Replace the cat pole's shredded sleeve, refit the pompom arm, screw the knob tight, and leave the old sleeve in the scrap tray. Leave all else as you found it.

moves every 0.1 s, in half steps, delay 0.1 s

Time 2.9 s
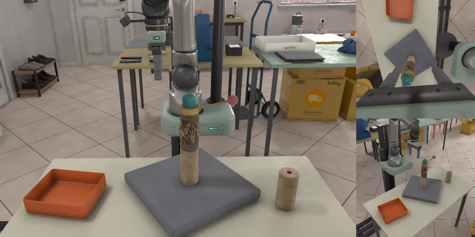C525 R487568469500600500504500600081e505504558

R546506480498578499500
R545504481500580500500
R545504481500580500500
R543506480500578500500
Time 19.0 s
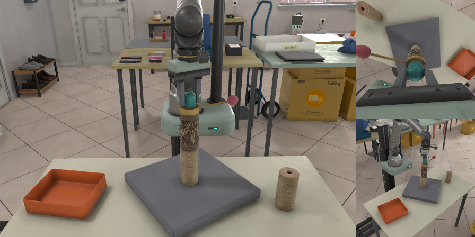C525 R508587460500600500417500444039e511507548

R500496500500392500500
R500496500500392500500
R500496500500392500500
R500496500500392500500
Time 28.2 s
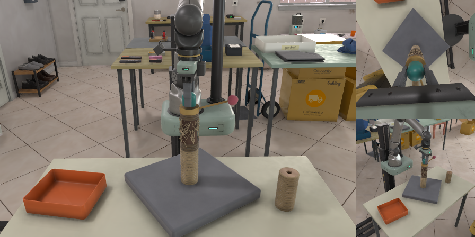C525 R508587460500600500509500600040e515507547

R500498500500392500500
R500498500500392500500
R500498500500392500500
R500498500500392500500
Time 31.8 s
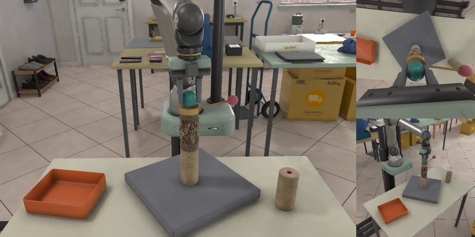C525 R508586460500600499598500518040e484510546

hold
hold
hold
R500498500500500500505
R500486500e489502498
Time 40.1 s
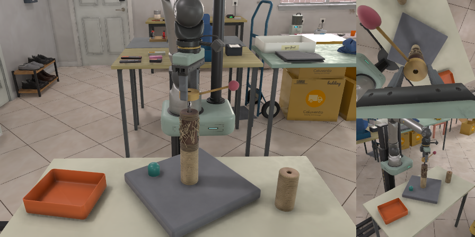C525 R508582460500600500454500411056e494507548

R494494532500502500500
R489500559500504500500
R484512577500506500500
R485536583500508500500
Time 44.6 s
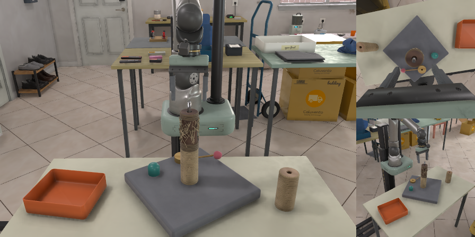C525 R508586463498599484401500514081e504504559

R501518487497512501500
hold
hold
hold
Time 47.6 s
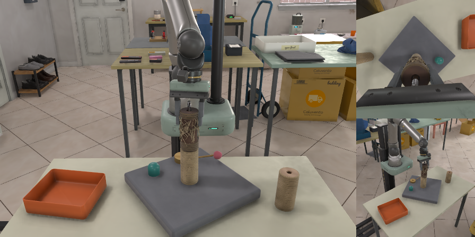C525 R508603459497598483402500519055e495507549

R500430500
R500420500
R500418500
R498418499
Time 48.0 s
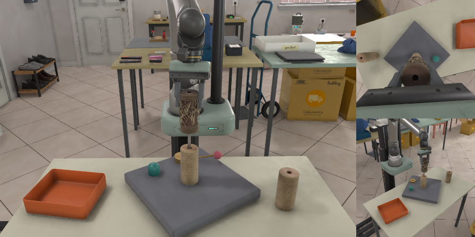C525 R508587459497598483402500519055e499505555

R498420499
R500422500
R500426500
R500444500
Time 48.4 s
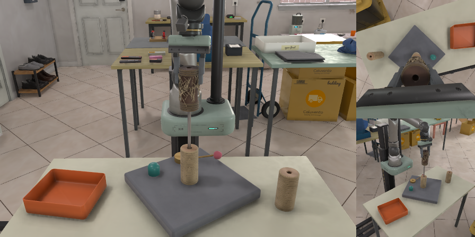C525 R508569459497598483402500519055e503505558

R500464500
R500482500
hold
hold
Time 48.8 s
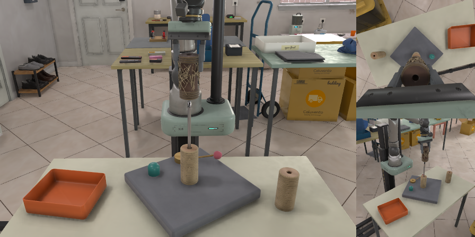C525 R508562459497598483402500519055e504504559

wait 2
R487496499500502500505
R469494497500504500500
R442498494500506500500
R420506492500510500500
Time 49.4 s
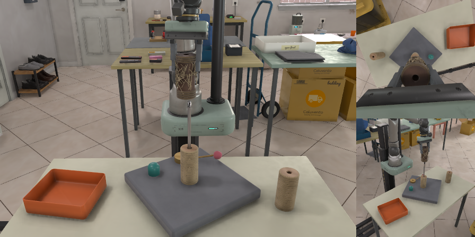C525 R503562458496599483402500521055e502505558

R408518489500512500500e467504489
R405532489500512500500
R408542492500512500500
R414550490500512500500
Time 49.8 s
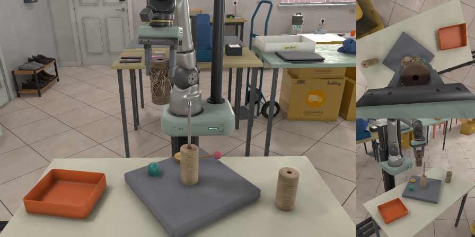C525 R485566456495599484404500528055e497505556

R415556491499510502500
R419560494499510502500
R422562493500512500500
R424566492500512500500
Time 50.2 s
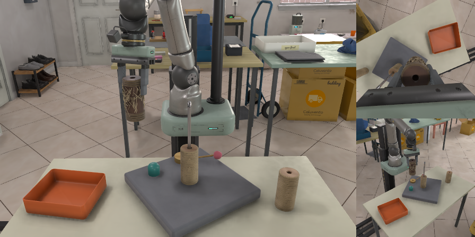C525 R464580454493598484407500537055e485508550

R426568493500510500500e447520478
R428568494500510500500
R427570492500510500500
R432570492499510502500
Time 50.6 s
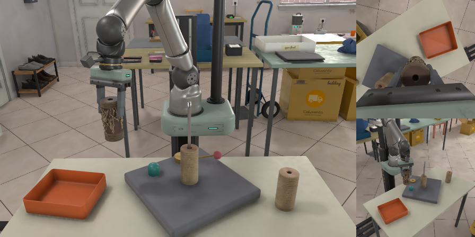C525 R449594453493599485410500544055e476512546

R432570492499512502500
R432572495500512500500
R433574493500510500500
R433574493500510500500
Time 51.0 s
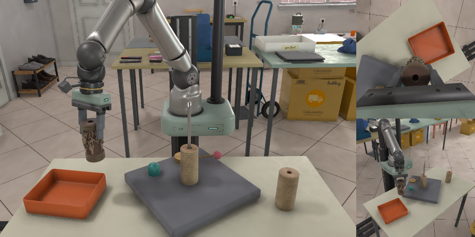C525 R432613451491599486415500553055e463521538

R435576494500510500500e448546474
R436576493499510502500
R438574494499510502500
R444568495500508500500
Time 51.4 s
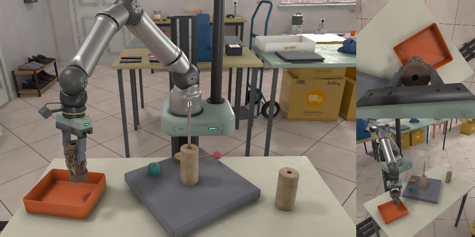C525 R419628450490599486419500558055e455529533

R460556496500506500500
R476542497
R489530498
R496524502
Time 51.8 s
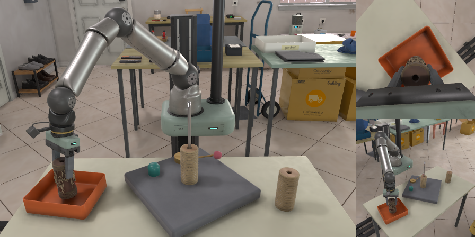C525 R410641449489599487421500562055e448538528

R502512501
hold
hold
R500504500498502499526
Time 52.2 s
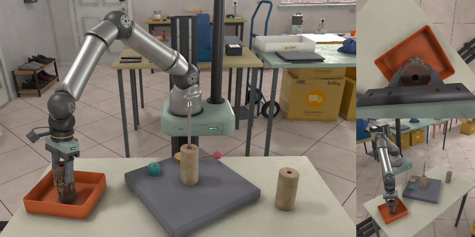C525 R409644449489599487421500562055e448539528

hold
R500502500500500500500
R502500501
R502492501
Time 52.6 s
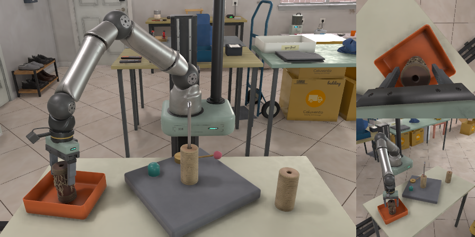C525 R409644449489599487422500562081e447539528

R502478504
R508458505
R518436505500498500500
R539430499500492500500e525462523
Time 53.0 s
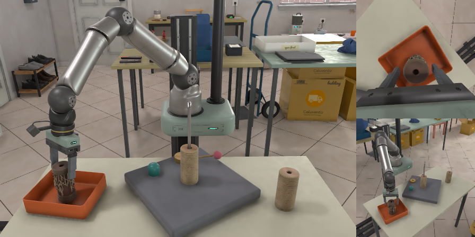C525 R411637450489598486422500562081e449536529

R565440491500488500500e530464519
R583450484500484500500
R593454481500482500500
R594458482501480498500
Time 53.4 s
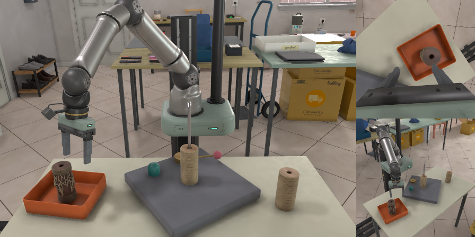C525 R426624448490598485416500554081e457528533

R595462485501480498500
R598464484500480500500
R600466485500480500500
R598470487500480500500e531482503
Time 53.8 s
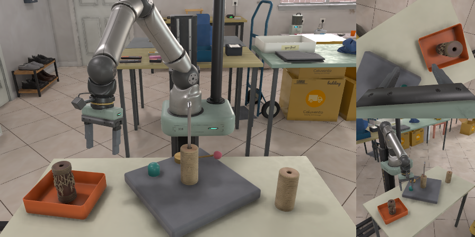C525 R447616444493598484408500540081e466521534

R598472487500482500500e528486501
R600476488501482498500
R602478489501480498500
R602482489500478500500
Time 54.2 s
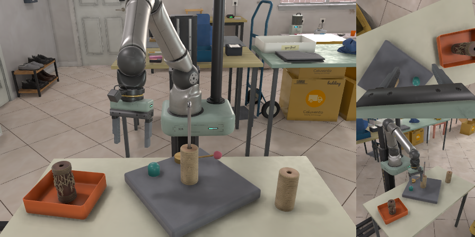C525 R470610441495599483403500526081e473518535

R604484490500480500500
R604488493500480500500
R605492495500480500500e522498488
R605496495500480500500
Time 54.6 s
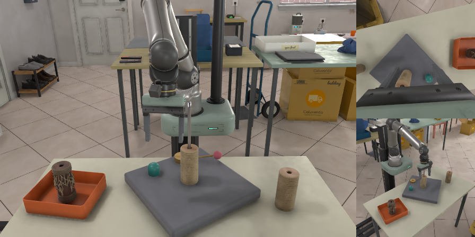C525 R496606439498598483400499508081e482516532

R605500495501480498500
R606502496501480498500
R604504497498480499500
R603508499498480499500
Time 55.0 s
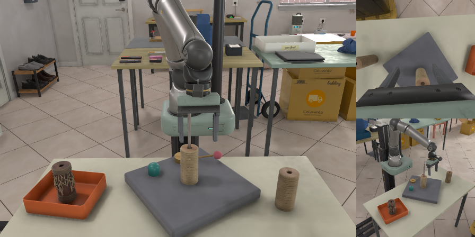C525 R517607438501599483400500495081e486517528

R603512502500480500500e523516467
R603516502500480500500
R602520503500480500500
R603522506500480500500
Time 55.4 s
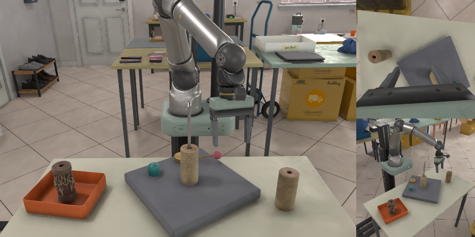C525 R540610438503598483402500479081e492520521

R601526505500480500500
R600528507499480497500
R599530508499482497500e537530460
R593534507500482500500e538532458
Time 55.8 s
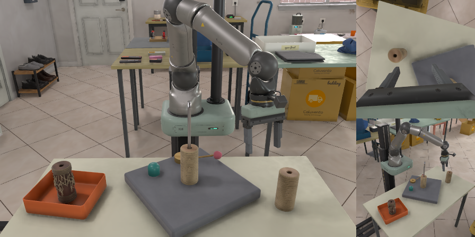C525 R562616439506599484406500465081e501525513

R582540505500482500500e541532462
R560538503500486500500e533528471
R531534500498490499500e516522479
R511524498
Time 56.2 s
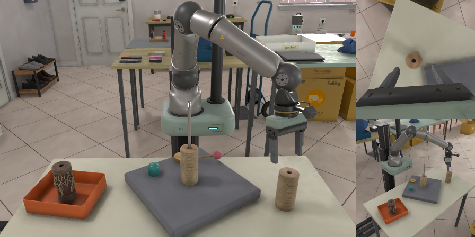C525 R578624440508599485411500454081e509532504

R503512499500498500500
hold
hold
hold
R501510498500500500493
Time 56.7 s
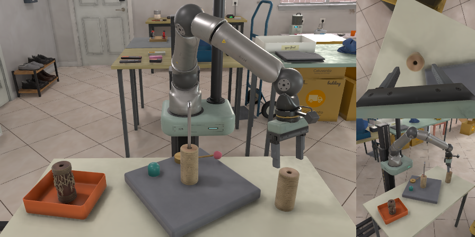C525 R579626440508599485412500452081e510534503

R502524497
R504540493
R504550493
R504556490
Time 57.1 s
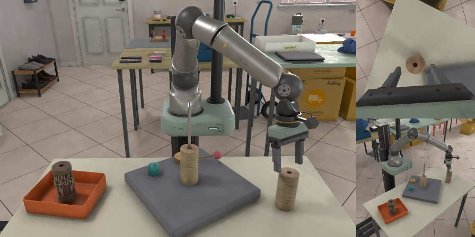C525 R579631439508599485412500452074e511536501

R505554492
R504544493
R502528497
R501514498
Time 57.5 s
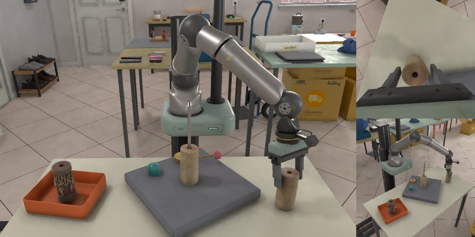C525 R580643437508599485412500452074e514541496

hold
hold
R500500500500500500460
R500500500500500500460
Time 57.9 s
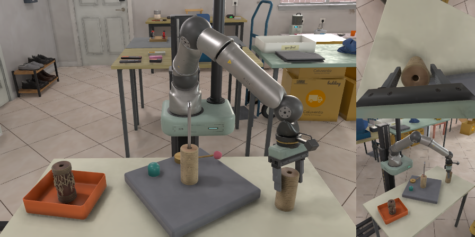C525 R581645437508599485412500452074e515542496

R500500500500500500460
R500500500500500500490
R500496500500500500490
R500486500500500500490
R494470501
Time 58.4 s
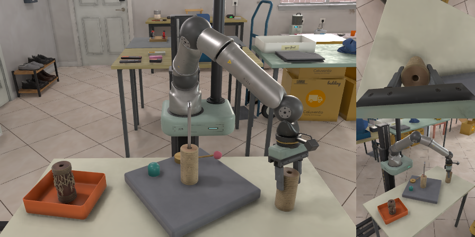C525 R581645437508599485412500452056e515542496

R481448504500502500500
R467428510500506500500e466460531
R455418514500508500500
R448418514500508500500
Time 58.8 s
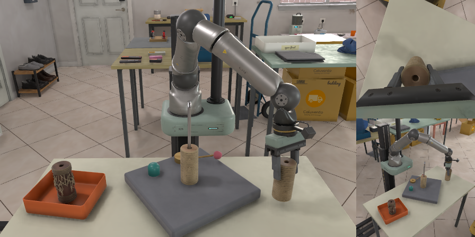C525 R577634438508598484411500454056e510536500

R445418515500506500500
R445418515500508500500
R445418515500508500500
R444418517502508501500
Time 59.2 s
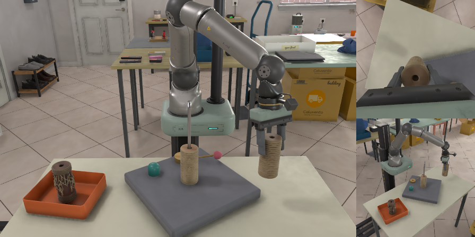C525 R565616442507598484409500460056e502525512

R444420517502508501500e472466556
R444420517500508500500
R443420516500508500500
R443420516500508500500
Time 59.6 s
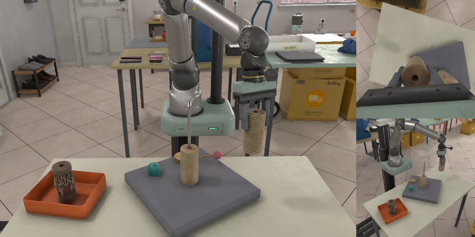C525 R551595446506598484406500466056e496514529

R440422516500508500500
R439424518500508500500
R439424518502508501500
R436426519502508501500
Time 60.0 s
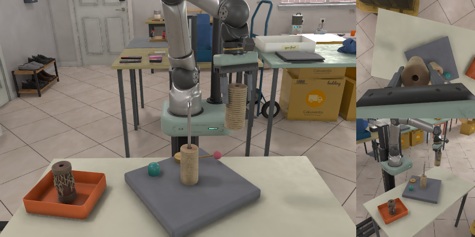C525 R537578450505598483404500472056e496509543

R433430519500508500500
R431432520500510500500
R427438522500510500500
R426448524500508500500
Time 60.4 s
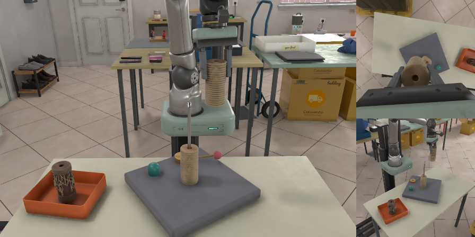C525 R524564454504598483403500478056e499506551

R434470522501506503500
R446494513501506503500
R468512506500506500500
R486522500
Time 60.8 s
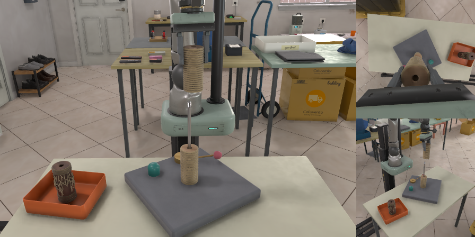C525 R510557459503598483402500483056e503504559

R497516498
R500504500
hold
hold
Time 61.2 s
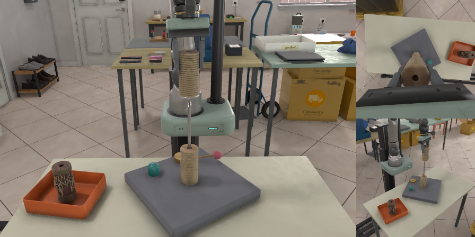C525 R508560459503598483401500484056e503504559

hold
hold
hold
R501498498
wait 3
R502512501500500500504
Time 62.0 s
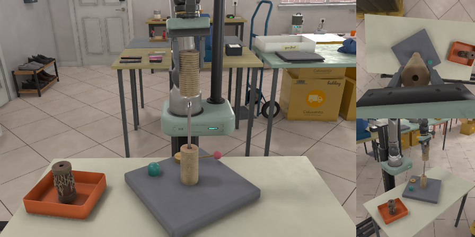C525 R508560458503598483401500484056e503504559

R502526501
R500526500
R499526502
R499530502
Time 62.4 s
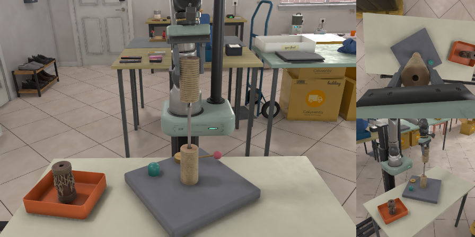C525 R508565458503598483401500484056e503504559

R500540500
R498554499
R498566499e481502488
R500572500
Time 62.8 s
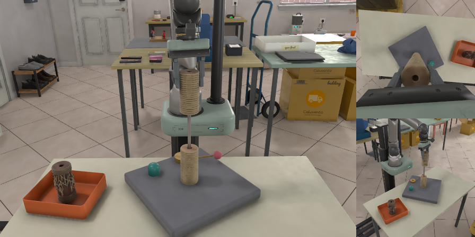C525 R508576458503598483401500484056e502505558

R500572500
R502572501
R499570502
R500564500
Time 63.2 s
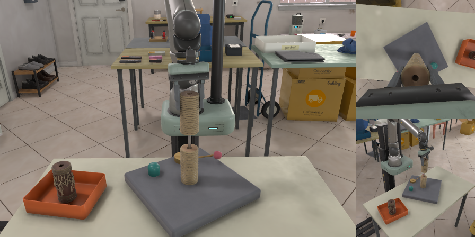C525 R508593459503598483401500484057e497506554

R502556501
R500542500
R500526500
R500512500
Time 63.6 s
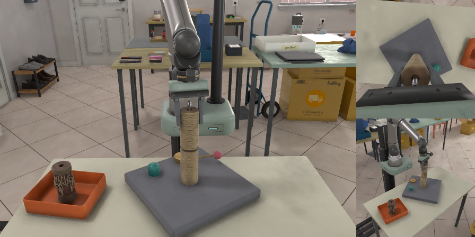C525 R508604458503598483401500484056e493507550

hold
hold
R500500500500500500525
hold
hold
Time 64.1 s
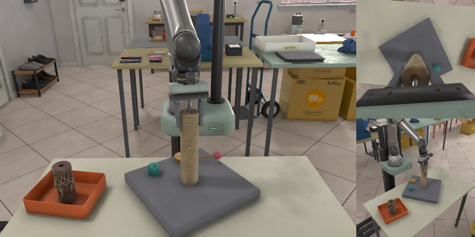C525 R508605458503598483401500484068e492507549

hold
R500498500
R499488502
R498476506
R499462513
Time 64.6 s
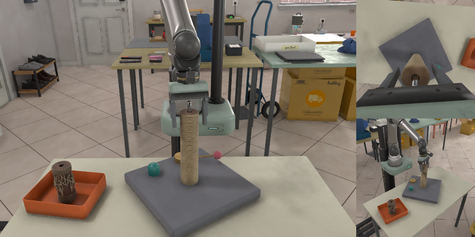C525 R508604459503598483401500484081e493507549

R497456519502496501500
R494476536504490500500
R491504551504482500500
R490530565506476502500
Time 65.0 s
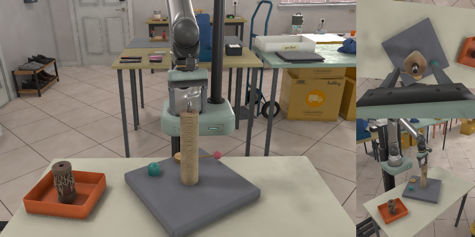C525 R507596464503599484402500481081e499505557

R488548571508470503500
R486560567508468503500
R488566561508468503500
R491572551507468504500
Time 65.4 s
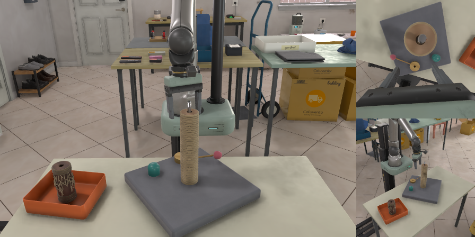C525 R505606478504599490408500460081e507504563

R492578542507468504500
R493584533507468504500e438508460
R495588527507470504500e423516446
R495584518504472505500e425522436
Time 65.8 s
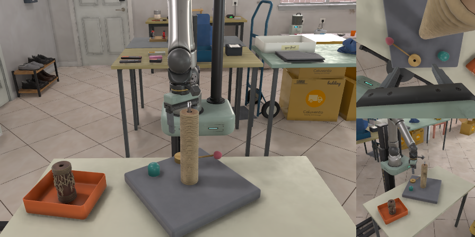C525 R503624488503600496421500438081e499505558

R497578512504474505500e439526433
R500558507502480504500
R501536503501488503500
R499516502502494501500
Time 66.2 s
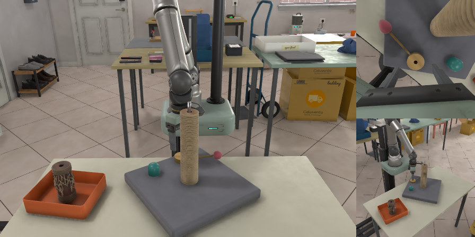C525 R503640491501600500435500424081e486510545

hold
hold
hold
R500510500500500500493
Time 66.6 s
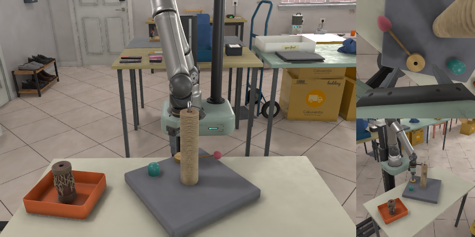C525 R502642491500600500437500423081e485511542

R500524500
R500540500
R500546500
R500540500
